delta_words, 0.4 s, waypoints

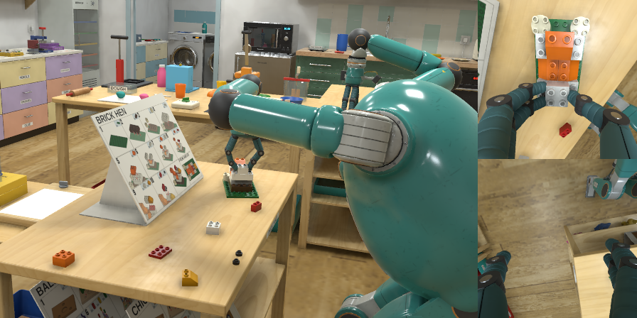R 389 307 1704, -1 100 0, -39 -1 -92, 126, tips 0 -75 146, 12 74 147, -12 74 147. L 35 443 1481, -3 100 0, 99 3 10, 25, tips 0 21 145, 12 -21 146, -12 -21 146. Base. Camera 1251, 1 28 96, 100 -5 0

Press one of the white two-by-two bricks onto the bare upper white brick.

R right 0 L down 1 tipaway 0 open 4t500502500i500497500m500497500 B500500500
